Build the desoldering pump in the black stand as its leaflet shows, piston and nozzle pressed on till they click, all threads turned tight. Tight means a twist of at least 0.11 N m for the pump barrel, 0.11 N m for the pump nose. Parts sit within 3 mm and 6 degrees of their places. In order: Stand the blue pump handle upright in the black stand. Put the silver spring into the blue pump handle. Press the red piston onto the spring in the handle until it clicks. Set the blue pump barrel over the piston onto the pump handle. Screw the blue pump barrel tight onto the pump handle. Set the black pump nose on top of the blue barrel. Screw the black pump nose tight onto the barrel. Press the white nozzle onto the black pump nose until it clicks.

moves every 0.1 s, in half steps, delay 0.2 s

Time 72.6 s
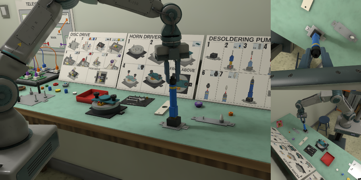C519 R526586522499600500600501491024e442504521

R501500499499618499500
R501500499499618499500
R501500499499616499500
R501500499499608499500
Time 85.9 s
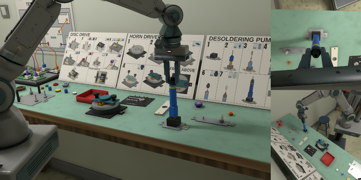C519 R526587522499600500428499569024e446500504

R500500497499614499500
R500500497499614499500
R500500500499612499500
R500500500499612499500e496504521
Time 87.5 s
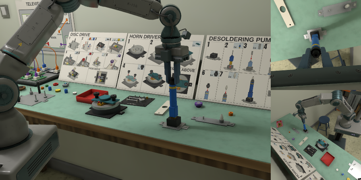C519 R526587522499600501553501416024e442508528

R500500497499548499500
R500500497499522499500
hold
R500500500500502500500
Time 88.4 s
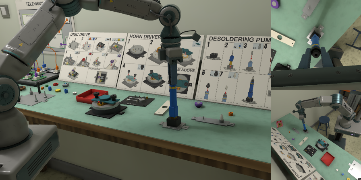C519 R527587522500600500519500402024e442510531

R500500500499484499520
R500500500499490499500
hold
R500498500
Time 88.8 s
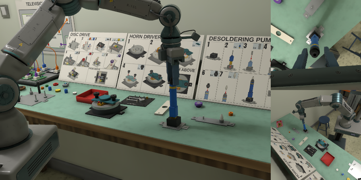C519 R527587522500600500528500404044e442509530

R499494501
R499474501
R506456503501500499495
R530464513507494493500
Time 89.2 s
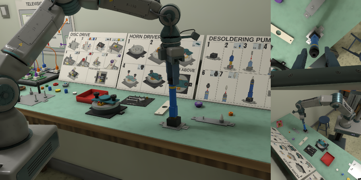C519 R527585522500600500528500404044e441508530

R557490523513488484500
R578520530516484479500
R586538527517482475500
R583554513517482472500
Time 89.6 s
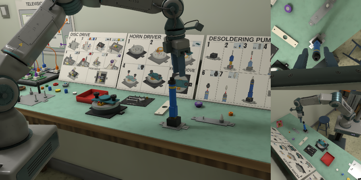C519 R537582526510599508536504407039e445510527

R576562497516482473497
R564558487516482473500
R554554483516482470496
R547554479515484467500
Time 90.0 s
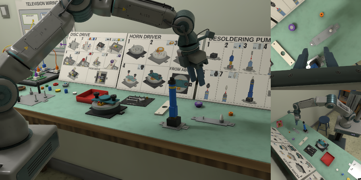C519 R555595527528593525551507414039e454516522

R545558474514484469500
R545560469513484470500
R541560467511486472500
R530548473508490477500
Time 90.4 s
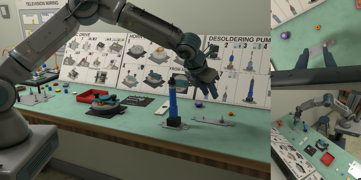C519 R564606523542583537561504421035e461519511

R521534482504494484500
R511516491501498490500
hold
R499500499
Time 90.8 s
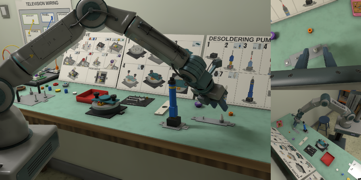C519 R569613519550575543565500424035e466522503

hold
hold
R500500500
R501510504
R504528510500498500500
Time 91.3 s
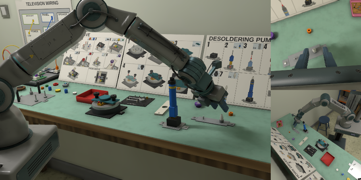C519 R569613519550575543565500424035e466522503

R507538513
R507536513
R507528513
R510522510
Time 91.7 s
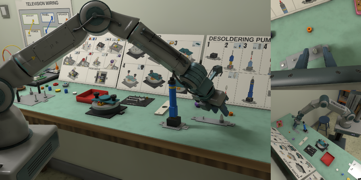C519 R570620521550575543566500425035e469527503

R509516508500500500465
R504508504
hold
hold
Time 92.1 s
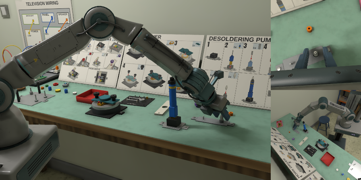C519 R572623523550575543566500425035e470530504

hold
hold
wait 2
R500476500
R497450497
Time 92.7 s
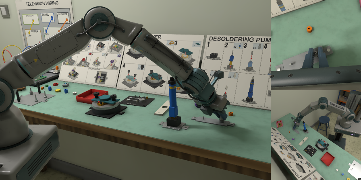C519 R572623523550575543566500425011e470530504

R483432492
R465428487
R452418480501498501500
R442412476501496501500
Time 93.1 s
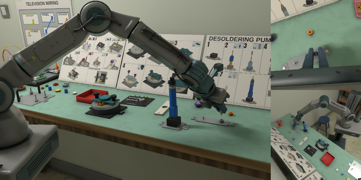C519 R570613522550575543566500425011e465521503

R439410473e438426494
R438412475499496501500
R435414477499496501500
R429416480500496500500
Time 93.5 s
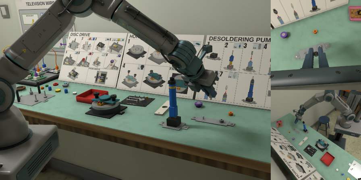C519 R556592515549575545567500426011e452505501

R422424490501496501500
R414436502501496501500
R411462519499496501500
R414486530499496501500
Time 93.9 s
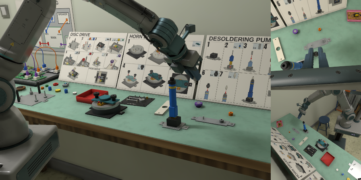C519 R542577513548575546569500428011e434491498

R434504533
R458510526
R480508514
R494504506
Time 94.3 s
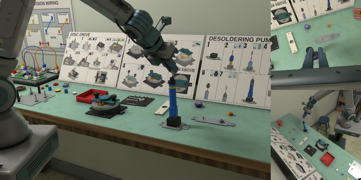C519 R525574518547575546570500429011e423485497

R500500503500498500500
hold
hold
R503500503
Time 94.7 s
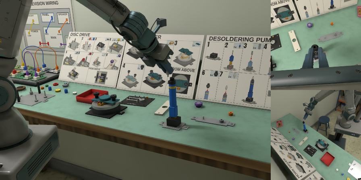C519 R524575519546575547571500430011e422485497

R507502507
R507502510
R507502510
R506502508
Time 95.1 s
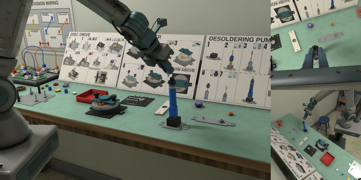C519 R525575520546575547571500430011e423485498

R509502508
R509502508
R507502510
R506502508
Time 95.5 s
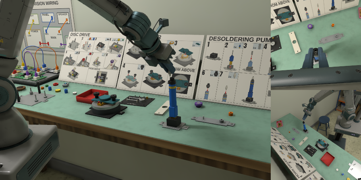C519 R526576522546575547571500430011e425486499

R506502508
R506504506
R503508503
R501510501
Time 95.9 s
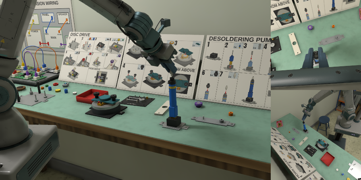C519 R528576524546575547571500430011e426487500

R500510500
R500508500
R500510500
R500514500
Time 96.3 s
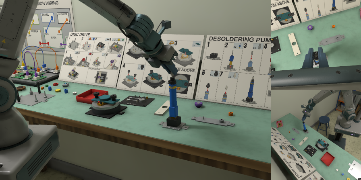C519 R528578524547575547571500430011e427487500

R499516501
R499518501
R500522500
R500526500
